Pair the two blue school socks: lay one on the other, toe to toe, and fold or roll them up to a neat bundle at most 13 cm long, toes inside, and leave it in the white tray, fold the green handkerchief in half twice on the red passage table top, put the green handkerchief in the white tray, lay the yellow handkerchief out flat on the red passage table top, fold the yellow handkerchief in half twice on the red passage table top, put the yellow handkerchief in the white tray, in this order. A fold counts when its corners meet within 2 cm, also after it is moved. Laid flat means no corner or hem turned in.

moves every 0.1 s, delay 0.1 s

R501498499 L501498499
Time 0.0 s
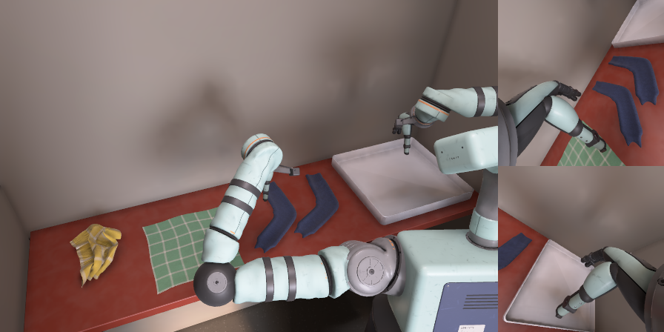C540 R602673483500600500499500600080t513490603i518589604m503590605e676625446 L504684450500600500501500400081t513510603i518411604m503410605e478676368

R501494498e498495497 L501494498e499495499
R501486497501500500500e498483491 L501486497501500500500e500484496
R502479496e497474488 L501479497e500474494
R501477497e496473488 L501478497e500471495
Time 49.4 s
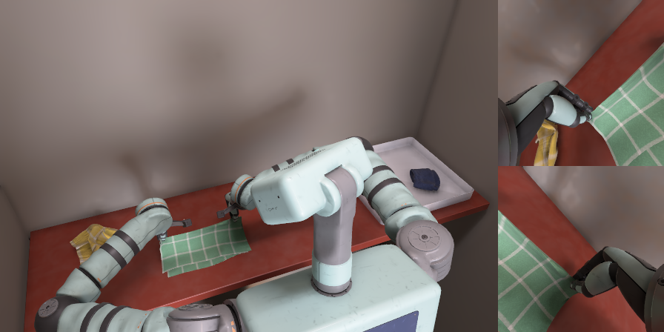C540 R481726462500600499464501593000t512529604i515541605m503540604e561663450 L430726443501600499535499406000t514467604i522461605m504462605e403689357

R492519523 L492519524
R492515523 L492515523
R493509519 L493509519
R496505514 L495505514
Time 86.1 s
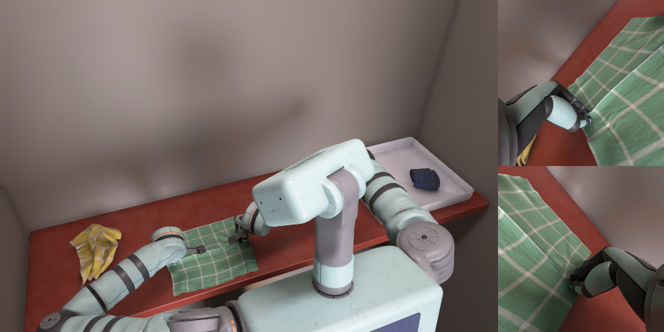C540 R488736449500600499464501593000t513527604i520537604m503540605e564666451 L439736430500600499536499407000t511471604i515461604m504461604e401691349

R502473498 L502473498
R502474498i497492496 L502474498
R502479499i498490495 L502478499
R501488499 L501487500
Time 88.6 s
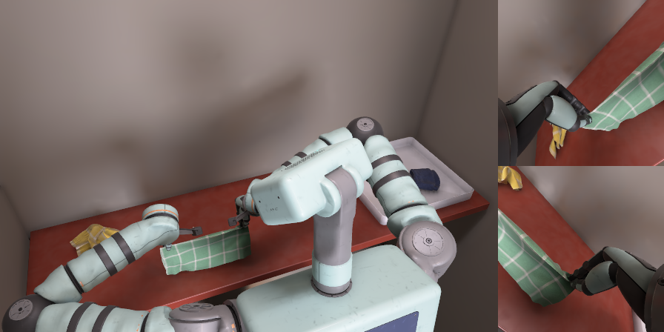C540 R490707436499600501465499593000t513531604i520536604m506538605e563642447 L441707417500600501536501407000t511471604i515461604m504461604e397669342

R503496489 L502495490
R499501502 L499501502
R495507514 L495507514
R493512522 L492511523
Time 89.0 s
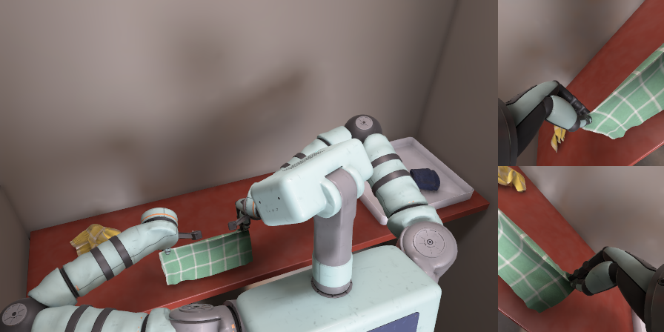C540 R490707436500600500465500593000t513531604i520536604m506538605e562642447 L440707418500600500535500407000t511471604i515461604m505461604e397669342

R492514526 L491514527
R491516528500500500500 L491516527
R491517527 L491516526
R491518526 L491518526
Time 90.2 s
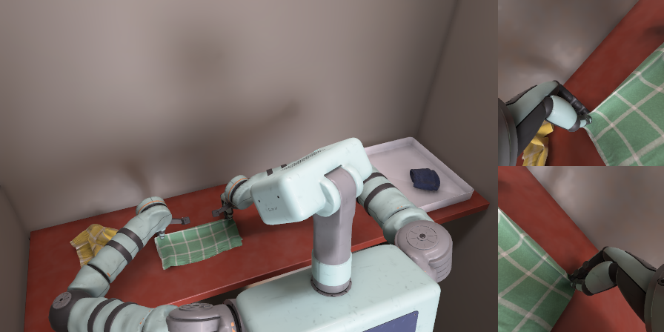C540 R476734471501600500465501594000t513531604i520536604m506538606e557669449 L427734453500600499535499407000t511471604i515461604m505461604e406692362

R496506515 L495505515
R498502508 L498501507
L500499501
hold
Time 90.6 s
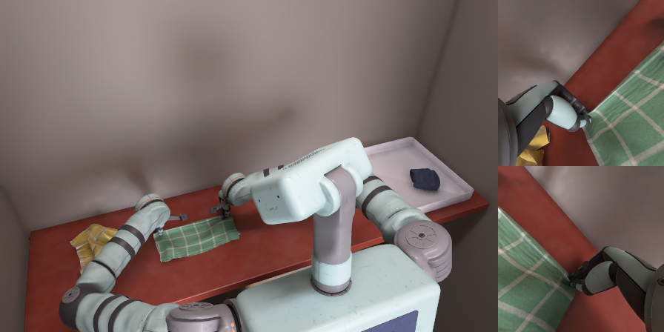C540 R475736475500600500464500593000t513531604i520536604m506538606e556671448 L426735457500600500535500407000t511471604i515461604m505461604e407693365

hold
hold
Rt501510496i497498499m498499498 Lt502489496i502504498m499499499
Rt500500499i498509501m498508499 Lt502498500i502494501m499490501
Rt500492501i499516502m498516500 Lt501505500i502485501m499486500
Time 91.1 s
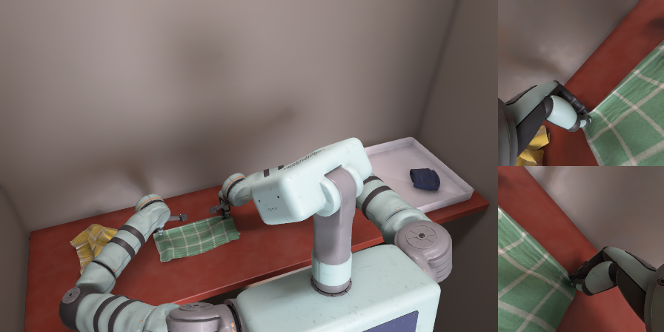C540 R475736475500600500465500593000t512533603i519540605m505540605e556671448 L426736457500600500536500407000t512470604i516459605m504459604e407693365

Rt500490501i498517500m498517500 Lt501507501i502484501m500485501
Rt500491501i498516500m499514500
Rt500496500i498512499m499509499 Li501495500
Ri498508499 Lt500501500i500499500m500499500
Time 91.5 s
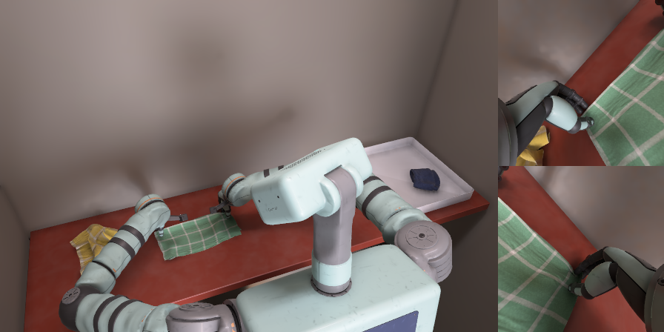C540 R475736475500600500465500593022t512523604i517557605m503558605e556671449 L426736457500600500536500407020t513477605i518444605m504444605e407693365

R501496499 L502497499
R501488499500498500500t501506499i501500500 L502490499500502500500
R502479498500495500500t501509498i501496500m501498500 L501482499500505500500t500503500i500498500m500498500
R503470494500490500500t500505499i501497501m501499500 L502475498500511500500t500507500i500493500m500493500
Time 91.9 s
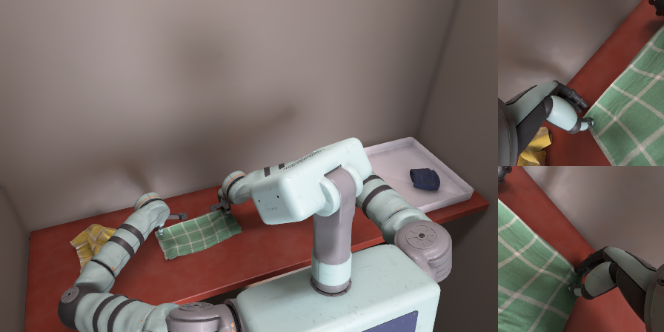C540 R475731475500600500461500592020t513527604i517560604m503560604e557669449 L426732457500600500532500405021t513477604i518444605m504444605e406691364

R504465488500484500500t500494501i500501501m500501501 L505470496500516500500
R506464478500482501500t499487501i500504501m500503501e519479505 L508465493500518500500
R508465469500482501500 L511463490500518500500
R508469465500481500500m500502500 L513465487500518500500
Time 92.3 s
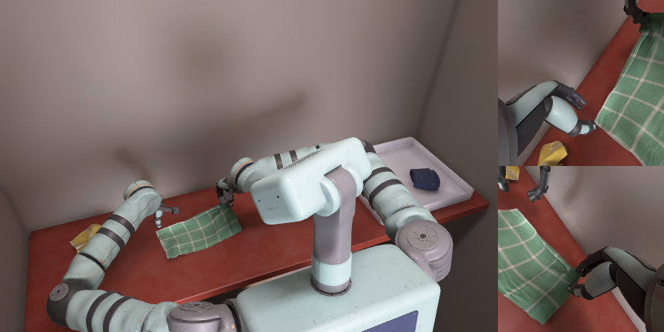C540 R477715464499600501436499577031t512518604i517562605m503562605e566659451 L429716453500600500503500400034t513483604i518437605m504437605e403684362

R508474465499481499500 L514470486500519500500
R507479470499481499500 L512475488500519500500
R506484477499483500500 L510481490499517500500
R504491487499490500500 L507489494499510500500
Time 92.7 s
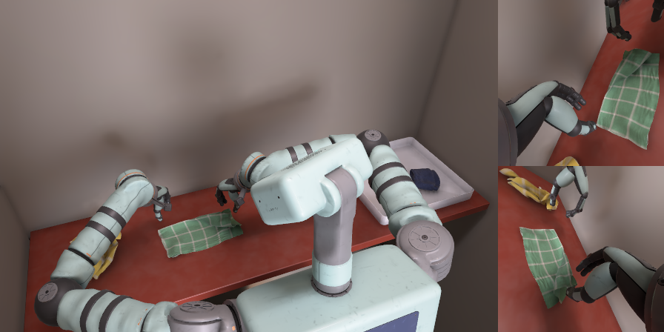C540 R480707453500600500419500559033t512517604i517562605m503563605e572655452 L433707449499600500478500402034t513484604i518437605m504437605e401679359

hold
R501499499500499500500
hold
hold
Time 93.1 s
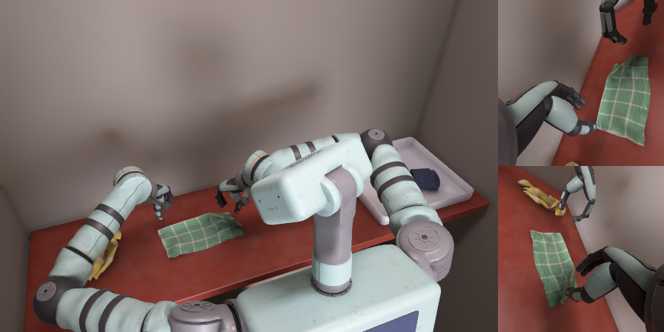C540 R480707452500600500417500556033t512517604i517562605m503563605e573655452 L434707448500600500476500403034t513484604i518437605m504437605e401678359

R505506504499503500500t500502500i500498500m500497500 L509505501500508500500
R510514509499505499500t500508500i500492500m500492500 L516513503500515500500
R512520514499505499500t501502500i500499500m500499500 L521519505500516500500
R513523517499505499500t501507499i500496499m500499499 L525522505500517500500
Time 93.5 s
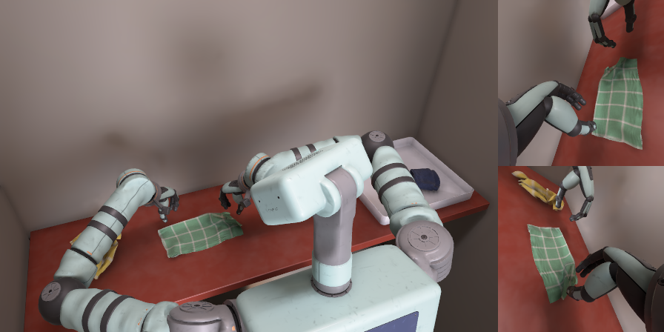C540 R483714457501600499421502561025t513521604i517558605m503559605e575658453 L441714450500600500456500410034t513484604i518437605m504437605e403683363

R515527518499506498500t500502500i500497500m500496500 L528525505500517500500
R515530517499506498500m500496500 L529528505500517500500
R511530512499505499500t500501501i500497501m500496501 L524529504500516500500
R506529507499505499500t500502501i500497500m500497500 L519528503501516500500
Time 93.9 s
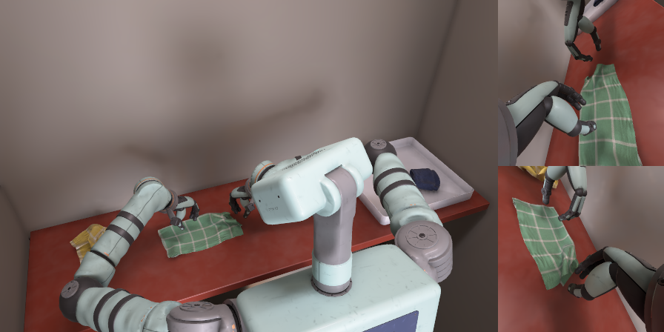C540 R489728464504600496427505568018t513523604i517555606m503555605e578666453 L452727453500600500434499425034t513484604i518437605m504437605e409692369

R502525502t500503500m500499500 L512525502501514500500
R499520500500502500500t501510498i500493498m500496499 L506521500500511500500
R499515498t500502500i500498500m500499500 L503515499500507500500
R500510498t500506498i500496499m500497499 L502510499
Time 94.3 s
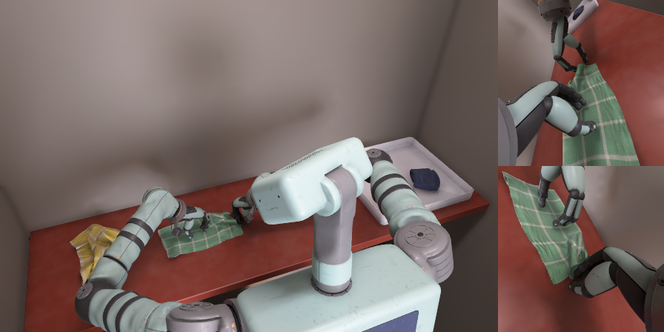C540 R488736464504600496429506570008t513530604i517550604m503552605e576672453 L454735453500600500424500435034t513484604i518437605m504437605e413698371

R500505498t499496501i501503501m500501500 L502505499
hold
R501503499i501506502m500502501
Ri501506502
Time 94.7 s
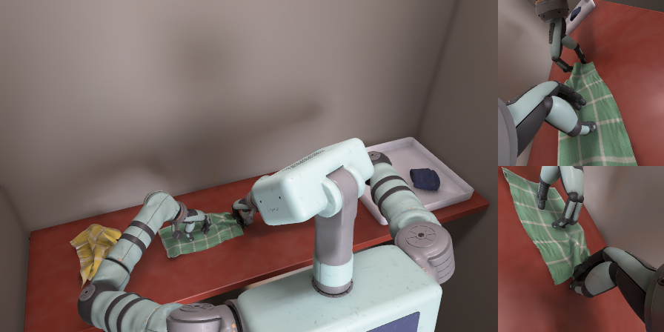C540 R488737464503600496429505570011t512526604i518549604m503552604e576673453 L455736453500600500424500435034t512484604i518438605m504437605e413699371

R501503499i501507502
R504503496i501508502m500502502
R506503493i501509503
R507503490i500507502m500502501
R508504489
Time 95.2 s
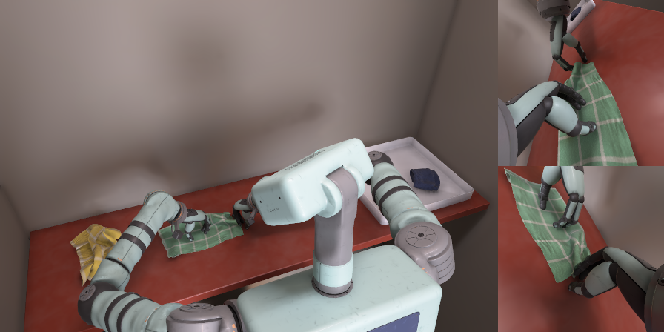C540 R490736462503600497429504570016t512526605i518556606m503554606e578673453 L455736453500600500424500435034t512484604i518438605m504437605e413699371

R508505489m500500499 Lt501501500
R507505489i500498500m500499499e501499500
R506505488i500496500
R506505489i501494499m500499500
